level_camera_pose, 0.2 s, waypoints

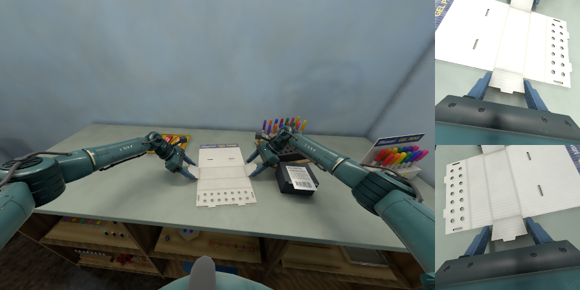R 154 465 477, -59 81 -4, -7 0 100, 76. L -113 468 460, 63 78 5, 7 0 -100, 67. Base. Head -4 36. Camera 493, 0 58 81, 100 0 0
R539616369441581496493500600076 L472617365563578505507500400067 B500500500 E500500

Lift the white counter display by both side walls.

R539617370437578496494500600076 L472617365563578505507500400065
